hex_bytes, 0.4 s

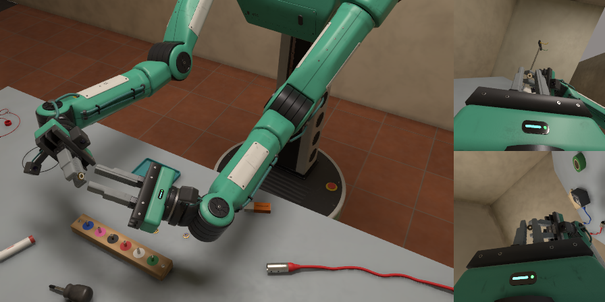R -267 513 492, 46 -11 -88, 42 90 11, 13. L -219 502 475, -91 -40 8, 18 -22 96, 24. Camera 735, 0 68 74, 100 0 0

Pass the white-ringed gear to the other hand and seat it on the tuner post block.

800800801800800800FEE76C83B8F680A8047E0C92
